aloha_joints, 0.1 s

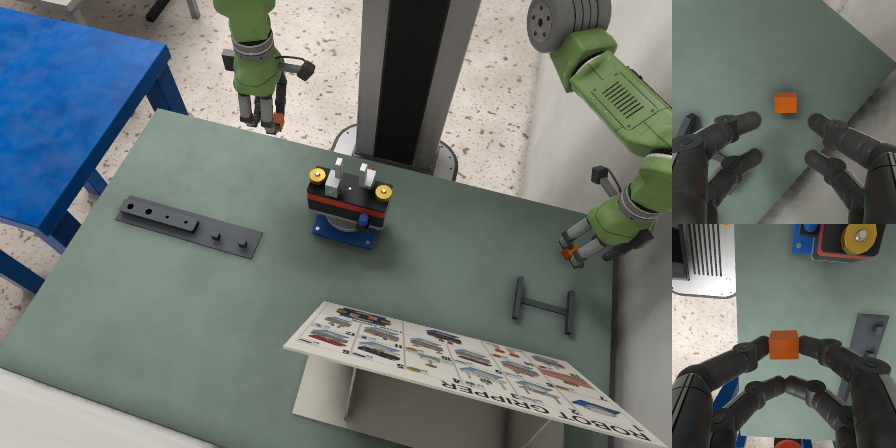R joints -4 -24 61 79 111 158 109, 435 -175 973, 0 -1 -100, 99 10 0, 17, tips 19 -16 146, 18 17 146, -18 6 142, -18 -5 142. L joints 31 4 32 63 137 123 49, 466 424 864, 0 0 -100, -53 85 0, 38, tips 18 27 146, 18 -27 146, -18 -27 147, -18 27 147. Torso joints 800. Base. Camera 933 111 1603, -46 -15 -88, -30 95 -1
[0.534, 0.064, 0.561, 1.107, 2.399, 2.147, 0.856, 0.30, 0.018, 0.027, 0.146, 0.018, -0.027, 0.146, -0.018, -0.027, 0.147, -0.018, 0.027, 0.147, -0.066, -0.415, 1.069, 1.381, 1.940, 2.752, 1.906, 0.14, 0.019, -0.016, 0.146, 0.018, 0.017, 0.146, -0.018, 0.006, 0.142, -0.018, -0.005, 0.142, 0.800, 0.000, 0.000, 0.000]

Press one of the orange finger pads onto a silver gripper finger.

[0.534, 0.062, 0.562, 1.108, 2.399, 2.148, 0.855, 0.30, 0.018, 0.026, 0.146, 0.018, -0.027, 0.146, -0.018, -0.027, 0.147, -0.018, 0.027, 0.147, -0.150, -0.430, 1.341, 1.159, 1.816, 2.885, 1.892, 0.02, 0.019, -0.001, 0.140, 0.018, -0.004, 0.137, -0.018, -0.003, 0.137, -0.018, 0.004, 0.138, 0.800, 0.000, 0.000, 0.000]
